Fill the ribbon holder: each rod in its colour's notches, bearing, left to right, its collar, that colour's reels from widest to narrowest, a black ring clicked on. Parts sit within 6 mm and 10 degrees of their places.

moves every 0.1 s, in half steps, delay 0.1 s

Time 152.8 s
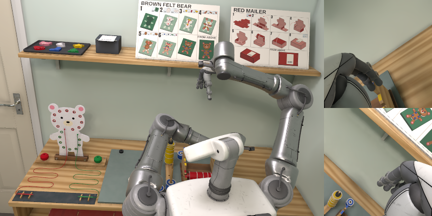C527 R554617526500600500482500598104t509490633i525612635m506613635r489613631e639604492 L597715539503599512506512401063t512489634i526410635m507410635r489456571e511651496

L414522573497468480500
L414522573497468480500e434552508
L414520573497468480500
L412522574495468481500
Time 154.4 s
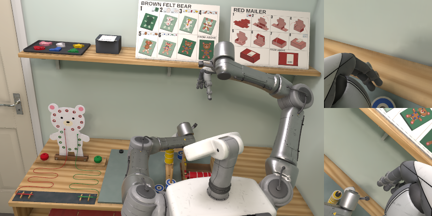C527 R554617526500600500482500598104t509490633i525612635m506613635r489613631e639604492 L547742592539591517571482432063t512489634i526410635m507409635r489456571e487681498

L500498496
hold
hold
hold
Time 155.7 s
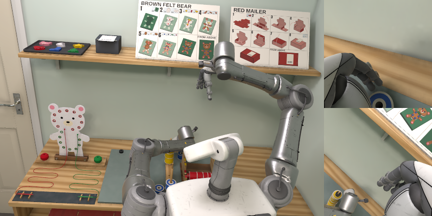C527 R554617526500600500482500598104t509490633i525612635m506613635r489613631e639604492 L548747592539591517571483432063t512489634i526410635m507409635r489456571e489683497

L497526497t501494500i500505500m500505500
Li500505500m500509500
L499500496t501496500i500505500m500505500
Lt500501500i500505500m500500499
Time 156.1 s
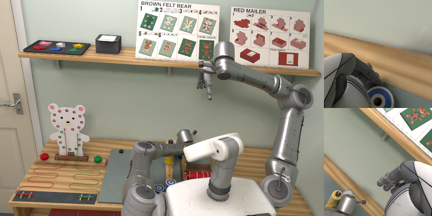C527 R554617526500600500482500598104t509490633i525612635m506613635r489613631e639604492 L548752592539591517570483431054t513484634i526415635m507415636r489456571e490687497

Li500505500m500499499
Lt500496500i499500500m500503499
L499494496t500491500i499501500m500506500r500500498
L499472496t501488499i499503500m500507499r500500497
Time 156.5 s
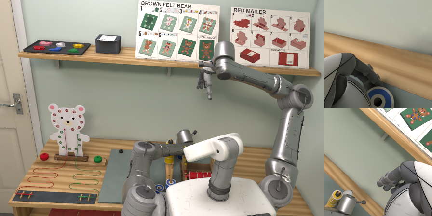C527 R554617526500600500482500598104t509490633i525612635m506613635r489613631e639604492 L548752592539591517570483431052t513484634i526418635m507415635r489456571e490687497

L499446498t500489499m500507499r500500497
L497416499t500489498i500505499m500509498r500500497
L497398497t500489498m500510498r500500497e488440507
L497384497499510498500t500489498r500500497e481430507
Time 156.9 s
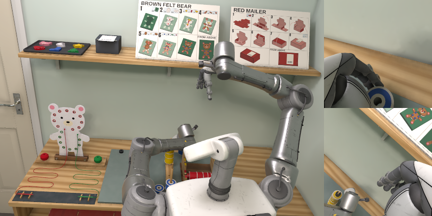C527 R554617526500600500482500598104t509490633i525612635m506613635r489613631e639604492 L548740593539591517571483431049t513483634i526419635m507416635r489456567e488682498

L497386497499520498500t500488499r500499497e478434504
L496400489500530500500t500488499m499508499r500499497
L493416477500536500500t500487499r500499497
L486434458500538500500t500487498m500508498
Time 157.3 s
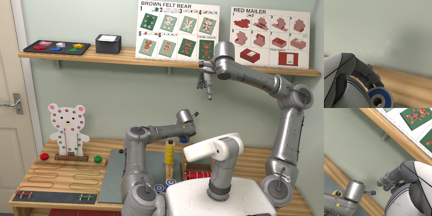C527 R554617526500600500482500598104t509490633i525612635m506613635r489613631e639604492 L547719591541591511559483421049t513483634i526420635m507416636r489455563e482669498

L481446443500538500500t500488499r500499498
L476460426499540498500t500488499
L475468416499540498500t500488499r500499499e412482471
L476474413497540499500t500487498e417482467
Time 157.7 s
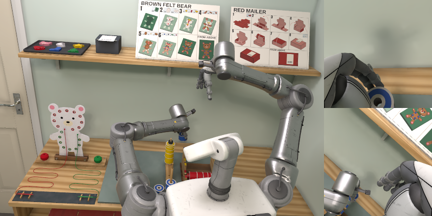C527 R554617526500600500482500598104t509490633i525612635m506613635r489613631e639604492 L544709579542591500536483408049t513483634i526420635m507416636r489454561e467663495

L476478415498540501500t500487498e428484467
L480482418498540501500t500487498
L479482420497540499500t500488498
L480482420497540499500t500488498
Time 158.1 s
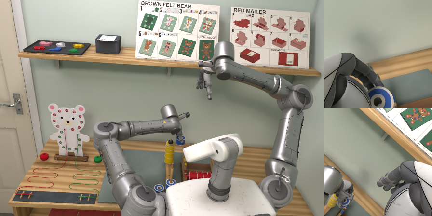C527 R554617526500600500482500598104t509490633i525612635m506613635r489613631e639604492 L539705561540591489509484402049t513483634i526420635m507416636r489454560e450659488

L477480417497538499500t500488498
L477478410498538501500t500488499
L476478402498536501500t500488499e446486458
L476480398497536499500t500488499e447486456
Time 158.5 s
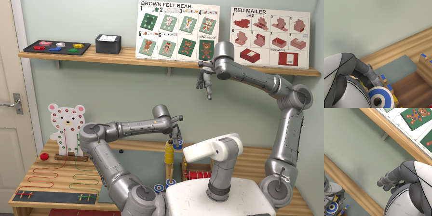C527 R554617526500600500482500598104t509490633i525612635m506613635r489613631e639604492 L534701544535591478483484403049t513483634i526420635m507416636r489454560e438658480

L475484398497536499500t500488498e448486453
L477492404497538499500t500488498
L479500416498534501500t500488498
L484508429498524501500t500488499
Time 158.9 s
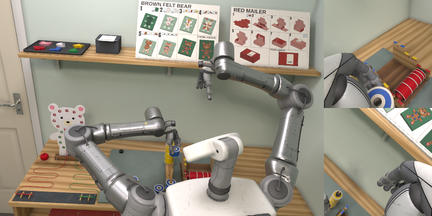C527 R553617526500600500482500598104t509490633i525612635m506613635r489613631e639604492 L529698524529591470459484410049t513483634i526420635m507416636r489454560e427655471

L488512445498512501500t500488499
L494508466t500488499
Lt500487498
Lt500487498
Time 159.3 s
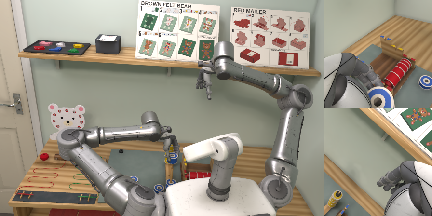C527 R553617526500600500482500598104t509490633i525612635m506613635r489613631e639604492 L526700514526591468452484414049t513483634i526420635m507416636r489454560e422655465

Lt500488498
Lt500488498
Lt500488499
L503502497501500502500t500488499
L507510497507500506500t500488499
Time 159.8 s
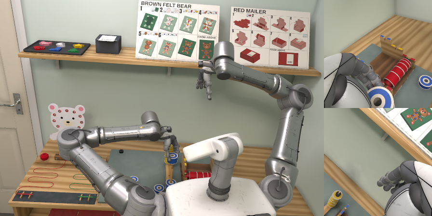C527 R553617526500600500482500598104t509490633i525612635m506613635r489613631e639604492 L526700514526591467452483414049t513483634i526420635m507416636r489454560e422655465

L509524496509500507500t500488498
L507538495t500488498
L503548497t500488498
L499548498t500488499
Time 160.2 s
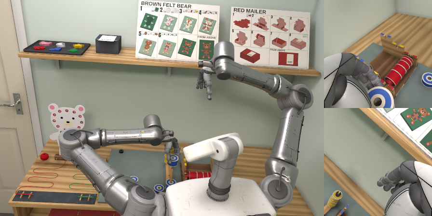C527 R554617526500600500482500598104t509490633i525612635m506613635r489613631e639604492 L528705514523593471452485413049t513483634i526420635m507416636r489454560e423658467

L499556498t500488499m499509498
L501566497t500488499e499544503
L501576497t500487498m500509498e501548504
L501580497t500487498
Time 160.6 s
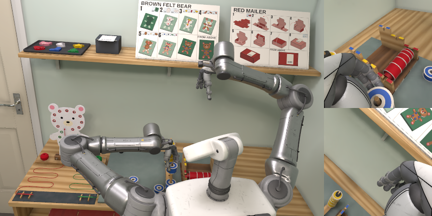C527 R553617526500600500482500598104t509490633i525612635m506613635r489613631e639604492 L527716514523593471452485413049t513483634i526420635m507416636r489454560e423665467

L501576497t500494499i500502500m500504499
L502560499t500501500i500501500m499500500
L501538497i500499500
L499516498m500499500
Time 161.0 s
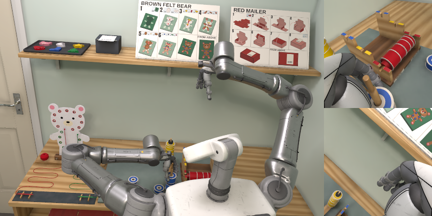C527 R553617526500600500482500598104t509490633i525612635m506613635r489613631e639605492 L528732514523593471452485413050t513484634i526419635m507416636r489454560e423676467

Lt500501500i500498500m500499500
Lm500498500
Lt499505500i500495500m500495500r500500501
Li500492500m500495500r500502505
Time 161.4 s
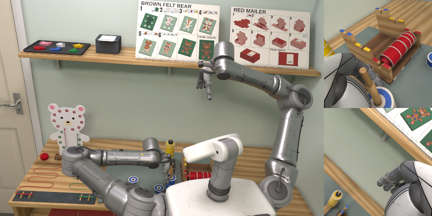C527 R554617526500600500482500598104t509490633i525612635m506613635r489613631e639605492 L528734514523593471452485413054t513485634i526418635m506414636r489454560e423678467

L501498497t500503500r500501506
Lr500501506
L501486497r500501506
L501460497
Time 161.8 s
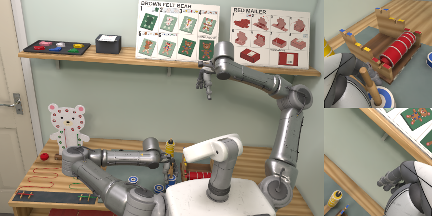C527 R553617526500600500482500598104t509490633i525612635m506613635r489613631e639605492 L527734514523593471452485413064t512489634i526410635m506410636r489455566e423678467

L502430499503504501500
L506406498505508502500r500500501
L524414495510516505500
L560454488515524507500e536470540
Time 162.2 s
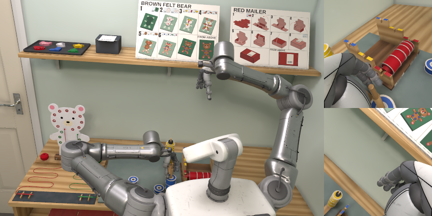C527 R553617526500600500482500598104t509490633i525612635m506613635r489613631e639605492 L528722514522593472450486414064t512489634i526410635m506410636r489456571e423669467

L592500484517528506500e561504560
L608530485517528506500
L610546484517526506500
L611548482518528508500
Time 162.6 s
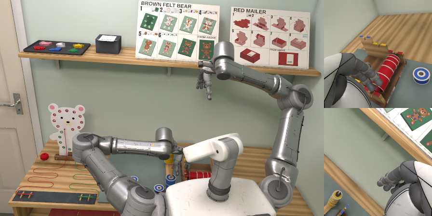C527 R554617526500600500482500598104t509490633i525612635m506613635r489613631e639604492 L543719512513597480436493423064t512489634i526410635m506410636r489456571e434668478

L611550482518528508500
L609550482517524506500
L605554484517522504500
L602558483517522504500
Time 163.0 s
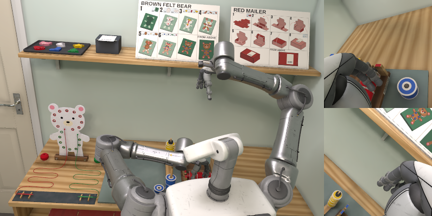C527 R554617526500600500482500598104t509490633i525612635m506613635r489613631e639604492 L565729510504599490423497436064t512489634i526410635m506409636r489456571e454677490

L584558485514520503500e585542521
L546552491510514503500
L514540497507508502500
L499522498504504499500
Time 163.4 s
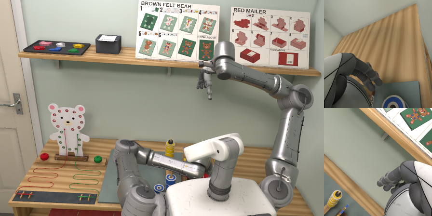C527 R554617526500600500482500598104t509490633i525612635m506613635r489613631e639604492 L582741507500600498415499447064t512489634i526410635m506409636r489456571e471685494

hold
hold
hold
L499518498
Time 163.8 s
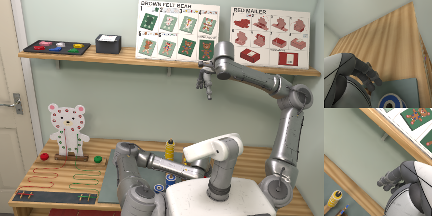C527 R554617526500600500482500598104t509490633i525612635m506613635r489613631e639604492 L582744507500600500414500449064t512489634i526410635m506409636r489456571e471687494

L499540496
L499550496
L497542499t500498500i500502501m500502500
L497526499t501495500i500506500m500506500
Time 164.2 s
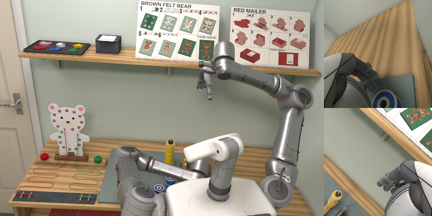C527 R554617526500600500482500598104t509490633i525612635m506613635r489613631e639604492 L582750507501600500414500449064t512489634i526410635m506409636r489456571e471693493

L499512498t501492500i500509500m500509500
Lt501495500i500505500m500505500
L499498498t501496500i500505500m500505500
Lt500498500i500501500m500501499
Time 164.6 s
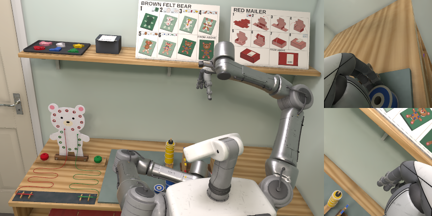C527 R554617526500600500482500598104t509490633i525612635m506613635r489613631e639604492 L582754507501600500414500449050t513484634i526417636m506417636r489456571e471696492

Lt500494500i499503500m500503499r500500499
Lt501489498i499504499m500505498r500500497
Lt501489498i499505499
Lt501488498i500507499m500507499r500500497
L497498499t500488499r500500497
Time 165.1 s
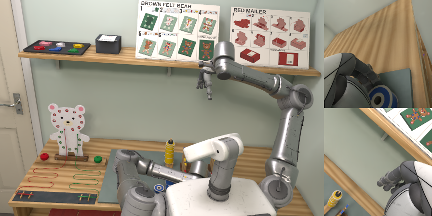C527 R554617526500600500482500598104t509490633i525612635m506613635r489613631e639604492 L582754507501600500414500449048t513482634i526418635m506418635r489456569e471696492

Lt500488499r500500497
Lt500488499r500500497
Lt500488498r500499497
Lt500488498r500499497
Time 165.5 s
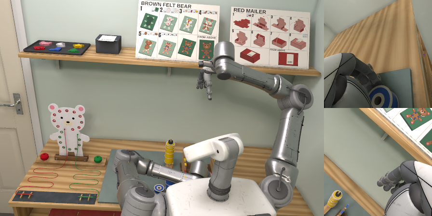C527 R554617526500600500482500598104t509490633i525612635m506613635r489613631e639604492 L582754507501600500414500449048t513483634i526419635m506419635r489456565e471696492

L499484498t500488498r500499497
L499458498t500488498i499506499r500499498
L489430500500504500500t500488498e490438512
L470412501500510500500t500488498r500499499e469414509
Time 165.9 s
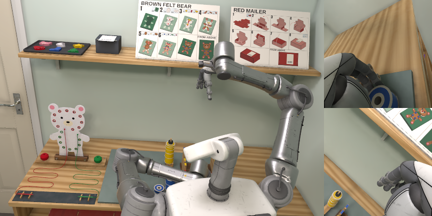C527 R554617526500600500482500598104t509490633i525612635m506613635r489613631e639604492 L582751508501600500414501449048t513483634i526419635m506419635r489455561e471693492

L448404505500514500500t500488499
L431406505500514500500t500488499
L421410506500514500500t500488499
L417414508498516501500t500487498
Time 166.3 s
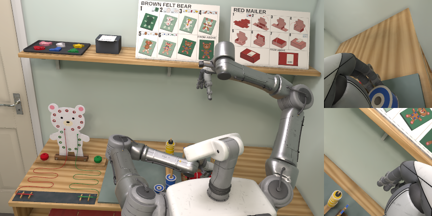C527 R554617526500600500482500598104t509490633i525612635m506613635r489613631e639604492 L573733509501600501410501456048t513483634i526419635m506419635r489454560e461675493

L416414508498518501500t500487498
L417414508498518501500t500487498
L416416508500516500500t500488498
L416418508501516502500t500488498
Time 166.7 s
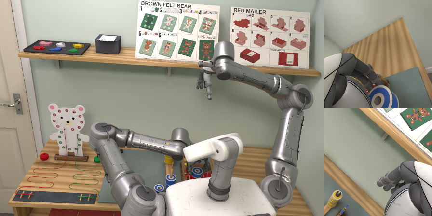C527 R554617526500600500482500598104t509490633i525612635m506613635r489613631e639604492 L556716511501600500406501467048t513483634i526419635m506419635r489454560e445657485

L409428509499516503500t500488498
L403446509498516501500t500488498
L407472509498514501500t500488499
L424494507t500488499e460502462
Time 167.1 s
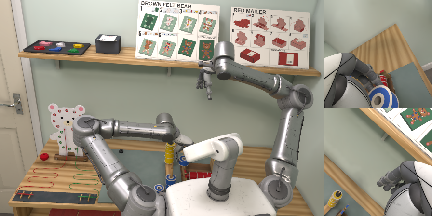C527 R554617526500600500482500598104t509490633i525612635m506613635r489613631e639604492 L538701513501600501403501477048t513483634i526419635m506419635r489454560e432646473

L450506504498504501500t500487499e476504477
L477506500t500487498
Lt500487498
Lt500487498
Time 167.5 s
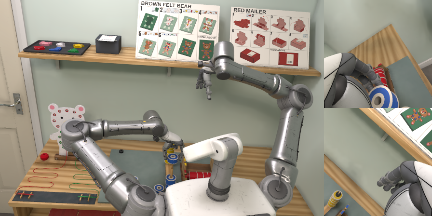C527 R553617526500600500482500598104t509490633i525612635m506613635r489613631e639604492 L526701514501600500402501481048t513483634i526419635m506419635r489454560e426646467

Lt500488498
Lt500488498
Lt500488498
L502500499t500488498
L504500499t500487499
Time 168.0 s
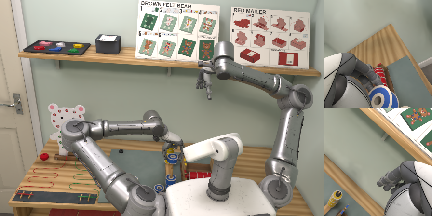C527 R553617526500600500482500598104t509490633i525612635m506613635r489613631e639604492 L526701514501600500402501481048t513483634i526419635m506419635r489454560e426646467

Lt500487499
L501498497t500487499
Lt500487498
L501500497t500488498
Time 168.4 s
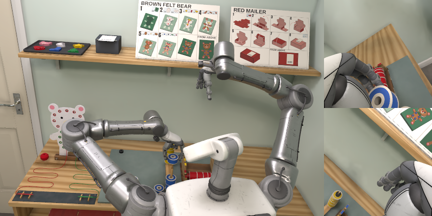C527 R554617526500600500482500598104t509490633i525612635m506613635r489613631e639604492 L527702514501600500402500481048t513483634i526419635m506419635r489454560e426647467

L504510499t500488498
L504522499t500488498
L504534499t500487498
L501544497t500487498
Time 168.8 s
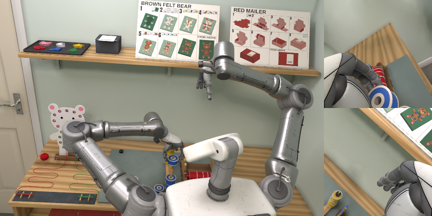C527 R554617526500600500482500598104t509490633i525612635m506613635r489613631e639604492 L527705514500600500402500481048t513483634i526419635m506419635r489454560e426648468

L501548497t500488498
L501552497t500488498
L501560497t500488498
L501570497t500491499i499504500m500504499e504538509
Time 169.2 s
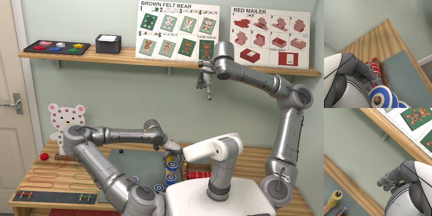C527 R553617526500600500482500598104t509490633i525612635m506613635r489613631e639604492 L527715514501600500402500481048t513483634i526419635m506419635r489454560e426654469

L499564498t500497500i500501500m500501500
L499548498t500501500i500499500m500499500
L501526497
Lt500501500i500499500m500499500
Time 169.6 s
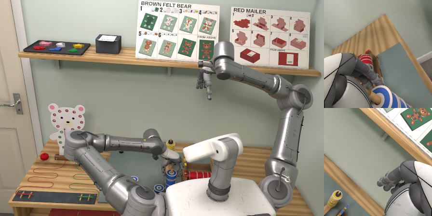C527 R553617526500600500482500598104t509490633i525612635m506613635r489613631e639604492 L527727514501600499402500481051t513484634i526418635m506418636r489454560e426661470

Li500499500m500499500
Lt500503500i500497500m500497500
Lt499506500i500493500m500492500r500501503
Lt499505500r500502506
Lt500502500r500503507
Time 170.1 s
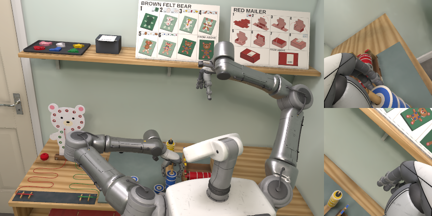C527 R554617526500600500482500598104t509490633i525612635m506613635r489613631e639604492 L527728514501600500402501481058t512487634i526414635m506414636r489454561e426661470

L501492497r500501506
L501470497500498500500r500500505
L497452499499492498500
L490450502497480497500r500500502
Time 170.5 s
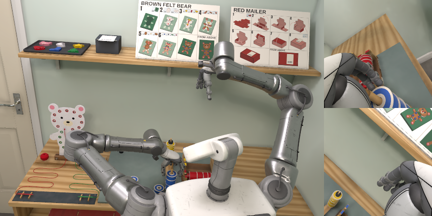C527 R553617526500600500482500598104t509490633i525612635m506613635r489613631e639604492 L527726514501600500402501481064t512489634i526410635m506409636r489456569e426660470

L479458501495468498500
L463468505494464496500
L452476509496462495500
L454486509496462495500
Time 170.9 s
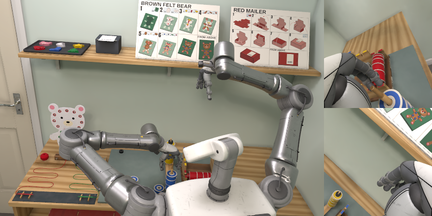C527 R554617526500600500482500598104t509490633i525612635m506613635r489613631e639604492 L523717515503600497407502463064t512489634i526410635m506409636r489456571e422656465

L464496507497462497500e479498472
L474506505495462498500
L480514503494462496500
L484522502494462496500
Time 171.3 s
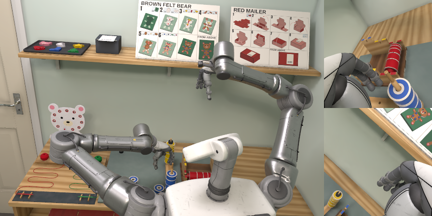C527 R553617526500600500482500598104t509490633i525612635m506613635r489613631e639604492 L515716517507600495421503439064t512489634i526410635m506409636r489456571e417655458

L485530501496462495500
L491540499497462497500
L495548498495462498500
L499554498495462498500
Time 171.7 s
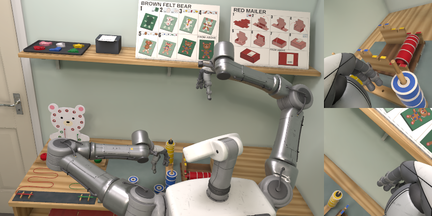C527 R553617526500600500482500598104t509490633i525612635m506613635r489613631e639604492 L512722518512599494440502420064t512489634i526410635m506409636r489456571e414663456

L502560499496464495500
L501572497497470497500
L501578497497478499500
L501570497e509556501
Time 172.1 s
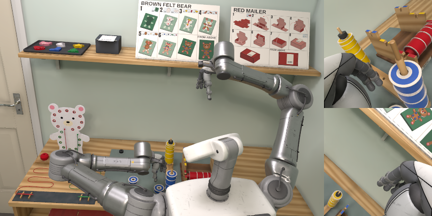C527 R553617526500600500482500598104t509490633i525612635m506613635r489613631e639604492 L512735518516599494462500407064t512489634i526410635m506409636r489456571e415677457

L501552497500496500500e506536500
L501526497
hold
hold
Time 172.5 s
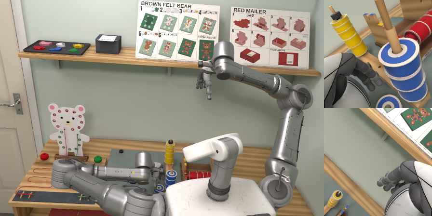C527 R553617526500600500482500598104t509490633i525612635m506613635r489613631e639604492 L512746518517598494467500406064t512489634i526410635m506409636r489456571e416686456

L504518499
L506536498
L506544498
L501536497t500498500i499502500m500502500
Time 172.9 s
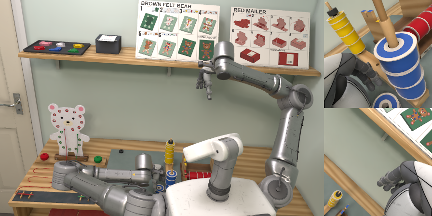C527 R553617526500600500482500598104t509490633i525612635m506613635r489613631e639604492 L513749518516598494467500406064t512489634i526410635m506409636r489456571e417689456

L501524497t501494500i499505500m500506500
L501510497t501491500i500505500m500509500
Lt501495500i500505500m500505500
Lt501496500i500505500m500505500
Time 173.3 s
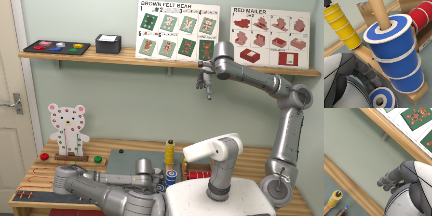C527 R553617526500600500482500598104t509490633i525612635m506613635r489613631e639604492 L513755518517598494467500406055t513484634i525414635m506413636r489456571e418693456

Lt500501500i500501500m500506500
hold
L499498498t500496500i500502500m500501500
L497478497t501490499i500505499m500502499r500500497
L495450498t501487498i499506499m500504498
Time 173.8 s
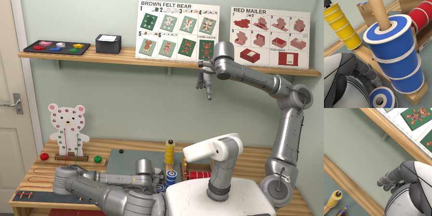C527 R553617526500600500482500598104t509490633i525612635m506613635r489613631e639604492 L513755518517598494467500406050t513483634i526417636m507416636r489456571e418693456

L494418500t501489498r500500497
L494398500t501488499i499507500m500506499r500500497e488416507
L492388501500504500500t501489498i500507499r500500497
L492390501500508500500t501489499r500500497
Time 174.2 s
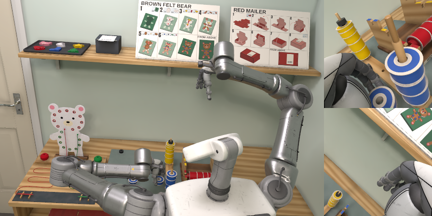C527 R553617526500600500482500598104t509490633i525612635m506613635r489613631e639604492 L511738518517598494467500406048t513481634i526417636m507417635r489456567e415682456

L492402501500520500500t501488498r500499497
L494414502500532500500t501488498m500505499r500499497
L494424502500538500500t501488498r500499497
L496428501500538500500t501488499
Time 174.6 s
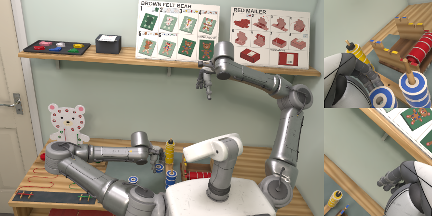C527 R553617526500600500482500598104t509490633i525612635m506613635r489613631e639604492 L510719519515598492452500412048t513481634i526417635m507417635r489455563e413664454

L500432500500538500500t501488499r500499498
L506438498498538501500t501488499
L512448498498538501500t501488498r500499499e516460513
L519458495500538500500t501488498e518472519
